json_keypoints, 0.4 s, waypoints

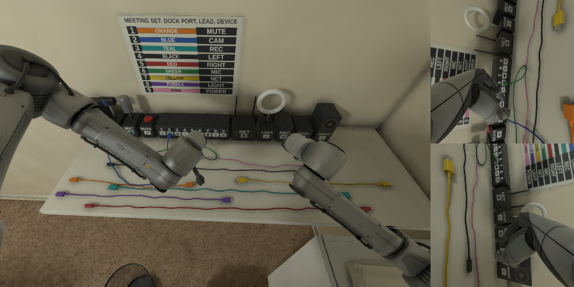R 580 -301 101, 37 -51 -78, 83 56 2, 7, tips 16 34 134, 17 67 136, 7 47 80, -11 43 71. L 592 102 104, 38 50 -78, -81 59 -2, 10, tips 15 -32 134, 16 -69 135, 7 -47 80, -11 -43 71. Base. Head 0 47. Camera 136 -1 634, 68 0 -73, 0 -100 0
{"right": {"points": [535.7, -238.9, 194.5, 568.3, -308.2, 101.2, 590.8, -293.0, 101.7], "thumb": [15.8, 33.9, 133.9], "index": [16.8, 67.4, 135.7], "middle": [7.1, 47.1, 79.8], "ring": [-10.9, 43.4, 71.2]}, "left": {"points": [546.7, 42.3, 197.3, 580.2, 111.2, 103.7, 604.5, 93.5, 104.2], "thumb": [15.5, -32.0, 134.4], "index": [16.4, -69.2, 134.9], "middle": [6.8, -47.4, 79.8], "ring": [-10.8, -43.4, 71.1]}, "base": [0.0, 0.0, 0.000], "head": [-0.001, 0.819]}

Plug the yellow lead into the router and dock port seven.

{"right": {"points": [524.0, -373.1, 191.7, 536.2, -449.5, 99.0, 562.1, -440.9, 99.3], "thumb": [16.2, 34.1, 134.0], "index": [16.7, 67.3, 135.7], "middle": [6.9, 47.1, 79.6], "ring": [-11.0, 44.0, 70.8]}, "left": {"points": [533.9, -80.8, 194.5, 545.5, -3.9, 101.9, 574.1, -13.9, 102.1], "thumb": [15.3, -32.1, 134.4], "index": [16.4, -68.1, 134.8], "middle": [6.6, -47.7, 79.7], "ring": [-10.8, -43.2, 71.0]}, "base": [0.2, 0.0, 0.000], "head": [-0.002, 0.819]}
